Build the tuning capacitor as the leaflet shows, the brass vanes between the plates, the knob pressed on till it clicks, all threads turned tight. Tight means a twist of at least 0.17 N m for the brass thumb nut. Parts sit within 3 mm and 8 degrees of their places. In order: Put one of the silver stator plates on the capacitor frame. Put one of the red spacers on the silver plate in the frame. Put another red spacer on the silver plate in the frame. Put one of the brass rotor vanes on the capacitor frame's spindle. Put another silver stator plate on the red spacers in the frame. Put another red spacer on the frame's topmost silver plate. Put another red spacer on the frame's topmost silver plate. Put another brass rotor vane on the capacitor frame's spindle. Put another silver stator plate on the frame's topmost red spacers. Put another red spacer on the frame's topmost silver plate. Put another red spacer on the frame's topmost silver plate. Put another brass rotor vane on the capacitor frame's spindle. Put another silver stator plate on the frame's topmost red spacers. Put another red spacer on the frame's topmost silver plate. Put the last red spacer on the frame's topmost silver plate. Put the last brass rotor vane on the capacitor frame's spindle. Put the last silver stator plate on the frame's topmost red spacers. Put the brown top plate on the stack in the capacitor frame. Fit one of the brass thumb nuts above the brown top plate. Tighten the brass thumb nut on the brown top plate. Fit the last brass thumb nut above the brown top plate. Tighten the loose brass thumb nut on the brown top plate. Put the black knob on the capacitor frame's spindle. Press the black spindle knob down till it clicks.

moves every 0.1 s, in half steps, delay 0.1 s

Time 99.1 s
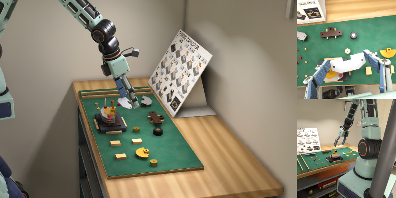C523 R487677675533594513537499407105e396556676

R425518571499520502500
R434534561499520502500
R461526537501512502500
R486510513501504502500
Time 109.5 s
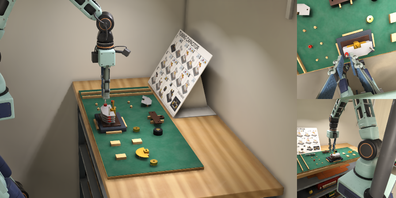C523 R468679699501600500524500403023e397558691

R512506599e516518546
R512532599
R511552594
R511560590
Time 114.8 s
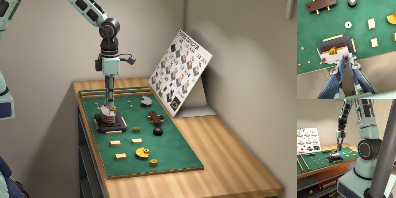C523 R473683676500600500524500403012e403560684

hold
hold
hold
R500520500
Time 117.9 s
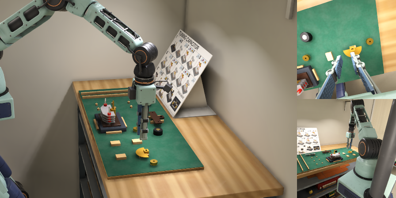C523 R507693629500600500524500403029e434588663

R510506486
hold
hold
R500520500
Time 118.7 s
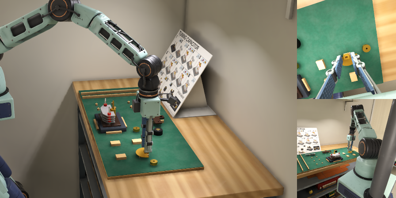C523 R508702627500600500524500403029e437593661

hold
hold
R500500500500500500486
hold
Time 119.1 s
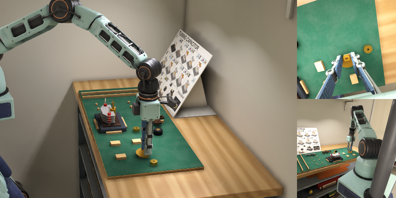C523 R508703627500600500524500403027e437594661

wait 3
R500500500500500500496
hold
hold
R500478500
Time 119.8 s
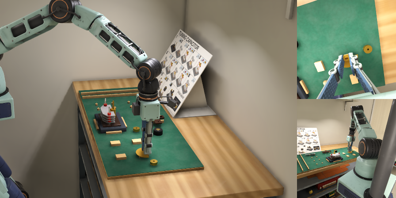C523 R508703627501600500524500403017e437594661

R496456505
R483446531
R467448561
R460448576
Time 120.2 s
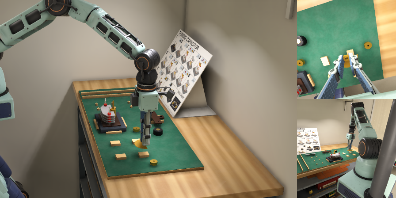C523 R505693634501600500524500403017e432585666

R460448576
R461450574
R461450574
R458454576
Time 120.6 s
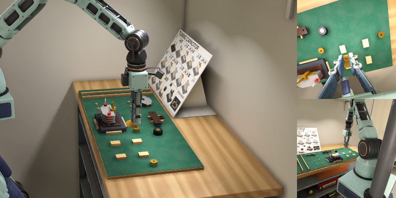C523 R496682650501600500524499403017e421572675

R457460580
R457472581
R456482585
R455492589
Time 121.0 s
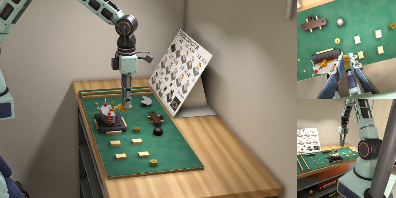C523 R486675668501600500524499403017e410564682

R455500587
R456514583
R460526576
R477520546
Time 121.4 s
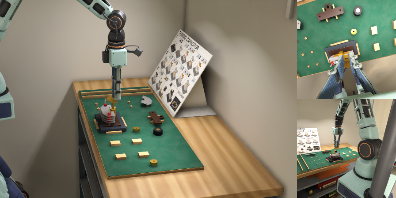C523 R477678686501600500524499403017e403560688

hold
R498500499
hold
R500500500
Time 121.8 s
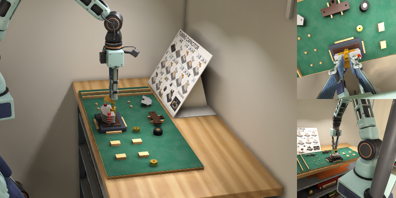C523 R476679688501600500524500403017e403560688

R502504499
R501508498
R500508500
R500508500
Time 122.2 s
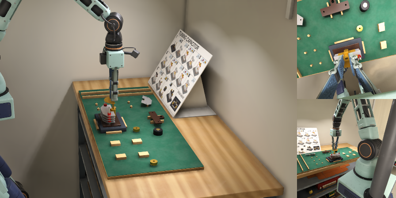C523 R476680688501600500524500403017e403561688

R500508500
R500508500e506504510
R500504500
R500502500498500499500
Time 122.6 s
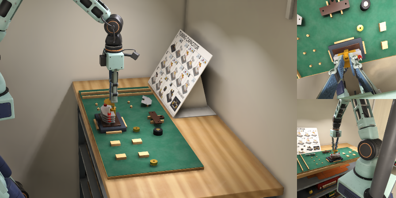C523 R476682688500600500524500403017e404561689

hold
hold
R500520500
R500540500
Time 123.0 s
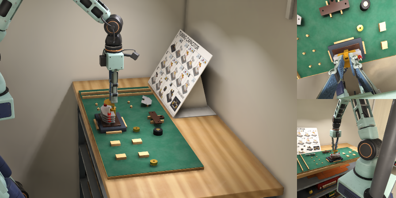C523 R476683688501600499524499403017e405562690

R500538500
R500522500500500500510
R500508500500500500508
hold
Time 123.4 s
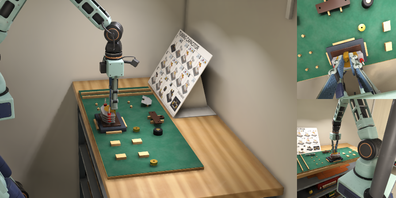C523 R476689688500600499524499403026e408564691

hold
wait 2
R500462500
R501428502500494500540
R510434517501468502540
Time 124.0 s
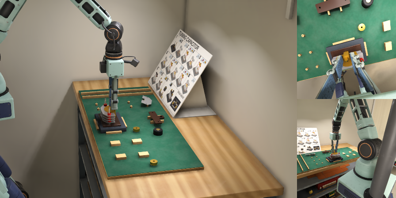C523 R476684688500600499525499403026e404561690

R520466534501440504540
R532488550500426506540
R535496560501424504540
R537500562499424504540
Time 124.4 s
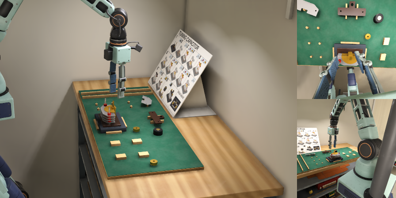C523 R481676696498600499564501423068e408564690

R534500559499426504540
R534502557499426504527
R535504555499424504500
R532510557497424503500
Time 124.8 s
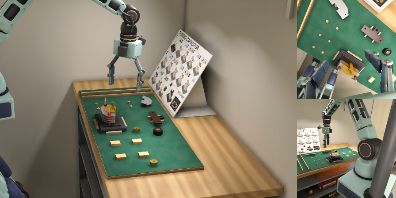C523 R489677709495600496595503469116e416570694

R531514554498426501500
R529520552498426501500
R530526550498426501500
R530532550496426501500
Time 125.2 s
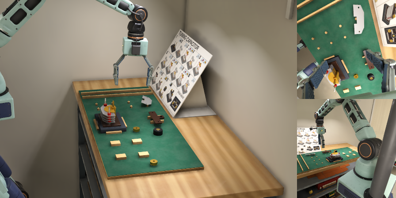C523 R495680720496600491597506525116e423578698

R530534550496424499500
R530534550496426499500
R530534548496426499500
R530536550497426497500
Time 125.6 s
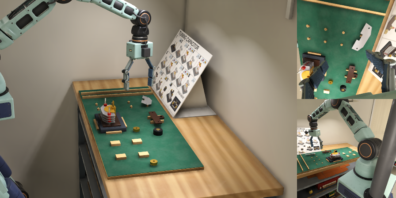C523 R502687731502599487568508573116e429587703

R528534547497426497500
R528534547497426497500
R528534547497430495500
R517520530499458496500
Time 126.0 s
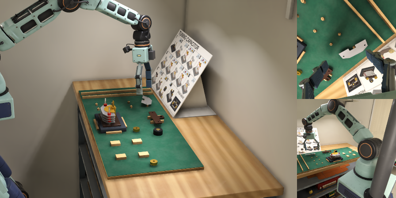C523 R508695742511599487519511598116e433595706

R506506510501484498500
hold
hold
R500520500
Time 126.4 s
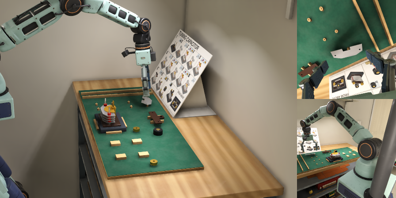C523 R510697744513598488506511599116e433595706

R502540501
R502546501
R500536500
R500518500
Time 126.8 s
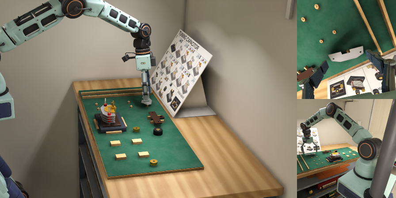C523 R510704744513598488507511599116e435599707

R500506500
hold
R500500500500500500487
R500500500
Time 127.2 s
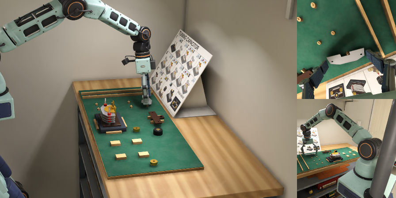C523 R510706744514598488507511599116e435599707

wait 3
R500500500500500500497
hold
hold
R500480500
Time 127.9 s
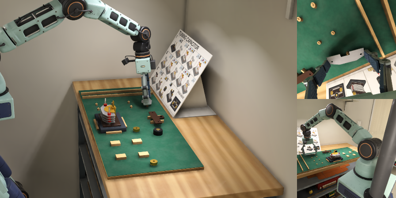C523 R510706744514598488507511599106e435599707

R497458497500504500500
R485448479501530496500
R474454460502560492500
R468458450500572492500
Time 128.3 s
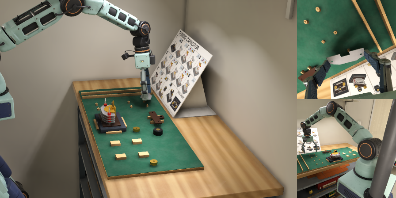C523 R508698741514598487522510597106e431591706

R466456449498574493500e461454506
R466456449498576493500
R466456449496576493500
R467458447493574494500
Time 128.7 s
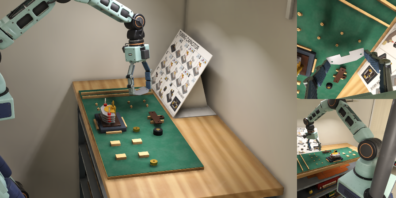C523 R500688730511597480571507570106e423581706

R466458449493574494500
R467462447493576496500
R465468447493576496500
R463478444492576498500
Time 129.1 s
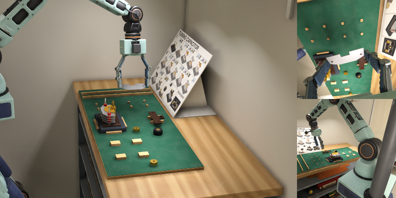C523 R493680719501596472598505521106e418577706

R460484441490574499500
R459492439490574499500
R459496439491576502500
R459498439491574502500
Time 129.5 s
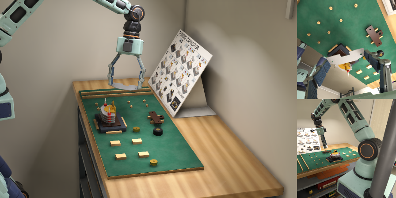C523 R483677704484594470591502458106e417575704

R459502439491574504500
R458506443493574504500
R462512444492574506500
R468524452492574506500
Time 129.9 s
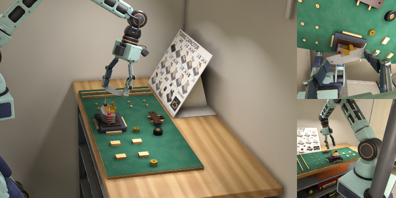C523 R475678693469592477561501420106e419575699

R473534462494570507500
R485526479496544505500
R496510493
hold
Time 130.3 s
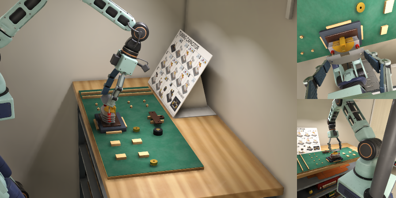C523 R471683687458590489524499403106e423578697

hold
hold
R500504500499500502500
R500510500499500504500
